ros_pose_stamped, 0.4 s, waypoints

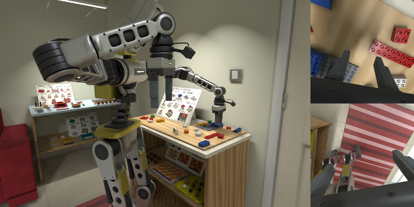R 350 -330 351, 0 0 -100, 0 -100 0, 110. L 474 412 86, 1 0 -100, -33 -94 0, 46. Base. Camera 538 -841 442, -38 91 -18, 92 38 -2
right_pose: {position: {x: 0.3501, y: -0.3303, z: 0.3512}, orientation: {x: 1.000, y: 0.000, z: 0.000, w: 0.000}}
right_gripper: {position: 0.1100}
left_pose: {position: {x: 0.4738, y: 0.4118, z: 0.0858}, orientation: {x: -0.986, y: 0.167, z: -0.003, w: 0.000}}
left_gripper: {position: 0.0463}
base: {forward: 0.0000, left: 0.0000, turn_left: 0.000}

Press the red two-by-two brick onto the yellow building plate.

right_pose: {position: {x: 0.3501, y: -0.3302, z: 0.3511}, orientation: {x: 1.000, y: 0.000, z: 0.000, w: 0.000}}
left_pose: {position: {x: 0.4943, y: 0.3300, z: 0.0717}, orientation: {x: -0.994, y: 0.107, z: -0.001, w: 0.002}}
